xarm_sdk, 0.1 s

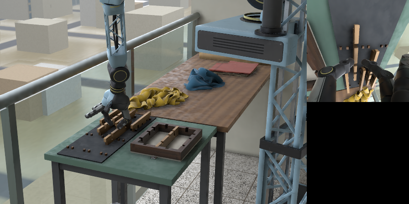R 728 11 71, 26 -18 -95, 94 26 21, 20, tips 0 -23 176, 30 122 159, 0 20 178, -30 123 159. Camera -656 1460 856, 59 -74 -32, -78 -63 0
arm.set_servo_cartesian([728.2, 10.7, 71.1, 167.6, 13.7, 102.4])
arm.set_gripper_position(109)
arm.move_thumb(0.0, -22.6, 176.0)
arm.move_index(30.3, 122.4, 159.0)
arm.move_middle(0.0, 20.3, 177.9)
arm.move_ring(-30.3, 122.9, 158.7)

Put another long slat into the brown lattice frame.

arm.set_servo_cartesian([728.3, 10.0, 67.8, 167.6, 13.7, 102.6])
arm.set_gripper_position(107)
arm.move_thumb(0.0, -22.5, 176.1)
arm.move_index(30.3, 125.7, 155.9)
arm.move_middle(0.0, 19.6, 177.7)
arm.move_ring(-30.3, 124.8, 156.9)
